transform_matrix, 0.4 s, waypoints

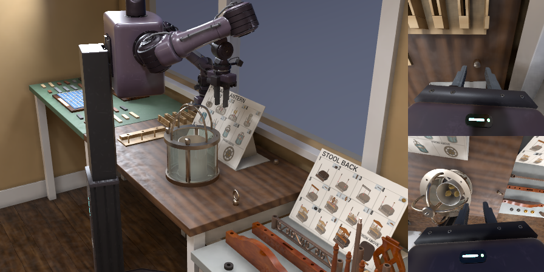R 353 -84 349, 0 0 -100, 45 -89 0, 32. L 485 521 56, 0 0 -100, 99 14 0, 42. Base. Camera -286 -1860 990, 28 88 -38, 95 -30 0
right matrix: 0.891 0.454 -0.001 0.353 0.454 -0.891 0.000 -0.084 -0.001 0.000 -1.000 0.349; gripper: 0.032
left matrix: -0.141 0.990 -0.003 0.485 0.990 0.141 0.002 0.521 0.003 -0.002 -1.000 0.056; gripper: 0.042
base: 0.000 0.000 0.000

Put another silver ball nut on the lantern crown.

right matrix: 0.891 0.453 0.000 0.353 0.453 -0.891 0.000 -0.084 0.000 0.000 -1.000 0.349
left matrix: -0.141 0.990 -0.003 0.487 0.990 0.141 0.002 0.525 0.003 -0.002 -1.000 0.018
